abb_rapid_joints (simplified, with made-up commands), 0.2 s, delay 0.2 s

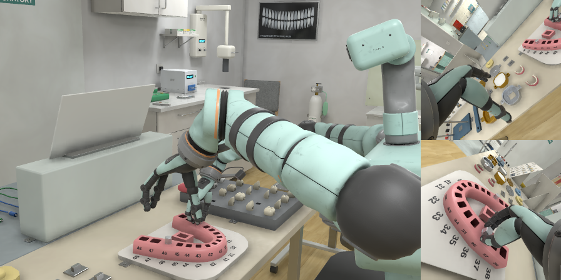R joints 84 45 -74 84 120 -58 -16, 550 -35 57, 1 1 -100, 19 98 1, 17, tips 13 24 104, 20 53 105, 5 55 105. L joints 99 131 -68 137 124 -77 56, 348 371 267, 0 0 -100, -100 0 0, 81, tips 13 10 103, 18 -89 104, 3 -90 105. Torso joints 219. Base. Camera -63 946 556, 50 -84 -23, -86 -52 2
T_ROB_R: MoveAbsJ [84.3,45.3,-73.9,83.8,119.6,-57.9,-15.6], v10, fine, tool0;
T_ROB_R: g_MoveTo 17.0;
T_ROB_R: Set_thumb [12.8,24.5,104.4];
T_ROB_R: Set_index [19.6,53.1,105.4];
T_ROB_R: Set_middle [5.1,55.1,105.3];
T_ROB_L: MoveAbsJ [99.2,131.1,-67.7,137.4,123.8,-77.4,56.4], v10, fine, tool0;
T_ROB_L: g_MoveTo 80.6;
T_ROB_L: Set_thumb [12.7,10.3,103.3];
T_ROB_L: Set_index [17.8,-89.0,104.3];
T_ROB_L: Set_middle [3.4,-89.5,105.2];
Set_torso [218.5];
Set_base [0.0,0.0,0.0];

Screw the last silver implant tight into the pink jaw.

T_ROB_R: MoveAbsJ [82.6,42.6,-70.0,78.4,127.6,-65.9,-27.5], v150, fine, tool0;
T_ROB_R: g_MoveTo 0.0;
T_ROB_R: Set_thumb [16.3,54.4,90.6];
T_ROB_R: Set_index [18.1,38.3,99.4];
T_ROB_R: Set_middle [4.7,40.5,98.3];
T_ROB_L: MoveAbsJ [99.3,131.3,-67.6,137.6,123.9,-77.5,56.4], v10, fine, tool0;
Set_base [0.0,-0.1,-0.1];
